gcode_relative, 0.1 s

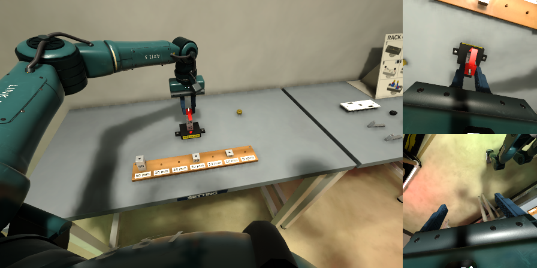R 133 -480 361, 0 0 -100, 0 100 0, 110. L 586 226 117, 1 -1 -100, -47 88 -1, 23. Base. Head 18 44. Camera 107 25 500, 68 22 -70, 30 -95 0

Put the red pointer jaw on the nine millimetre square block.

T2 G91 G1 X0.3 Y0.0 Z-0.1 A0.0 B0.0 C0.0 S0.0
